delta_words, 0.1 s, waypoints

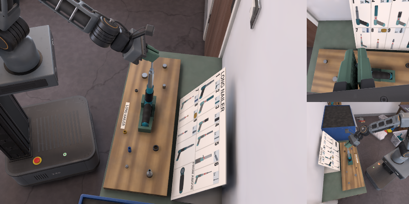R 15 768 685, 78 62 7, 8 2 -100, 5. Camera 1132, 2 84 54, 100 -2 0

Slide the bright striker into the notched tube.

R left 1 down 17 tipaway 0 close 5
